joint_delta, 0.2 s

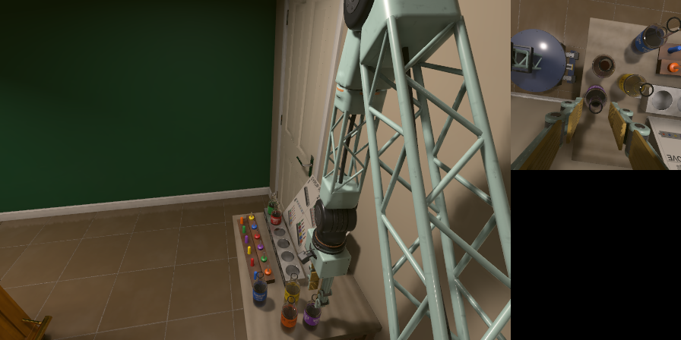R joints 10 40 142 -2 -2 82, 500 -82 204, 0 0 -100, 100 0 0, 50. Torso joints 314. Base. Camera 69 195 967, 84 -14 -52, -16 -99 0

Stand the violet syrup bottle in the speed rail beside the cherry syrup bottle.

R499527499533473468500 B500500500
